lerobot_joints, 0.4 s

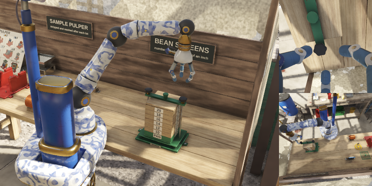R joints 35 34 -61 64 30 97 -34, 245 -456 1165, 1 1 -100, 60 -80 0, 52, tips 0 -34 146, 30 17 146, -29 17 146. Torso joints 519. Base. Camera -1229 -609 1859, 86 21 -47, 25 -97 3
{"j1.pos": 34.8, "j2.pos": 33.9, "j3.pos": -60.6, "j4.pos": 64.4, "j5.pos": 29.8, "j6.pos": 96.9, "j7.pos": -34.1, "grip.pos": 36, "thumb_x.pos": 0.0, "thumb_y.pos": -33.5, "thumb_z.pos": 146.3, "index_x.pos": 29.5, "index_y.pos": 17.1, "index_z.pos": 146.4, "middle_x.pos": -28.9, "middle_y.pos": 17.2, "middle_z.pos": 146.2, "t1.pos": 519.0, "forward.pos": 0.0, "left.pos": 0.0, "turn_left.pos": 0.0}

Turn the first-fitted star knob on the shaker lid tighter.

{"j1.pos": 31.4, "j2.pos": 25.1, "j3.pos": -52.3, "j4.pos": 68.8, "j5.pos": 20.3, "j6.pos": 95.2, "j7.pos": -68.1, "grip.pos": 37, "thumb_x.pos": 0.0, "thumb_y.pos": -33.3, "thumb_z.pos": 146.2, "index_x.pos": 29.8, "index_y.pos": 17.4, "index_z.pos": 146.5, "middle_x.pos": -29.0, "middle_y.pos": 17.3, "middle_z.pos": 146.1, "t1.pos": 519.0, "forward.pos": 0.1, "left.pos": 0.0, "turn_left.pos": 0.0}
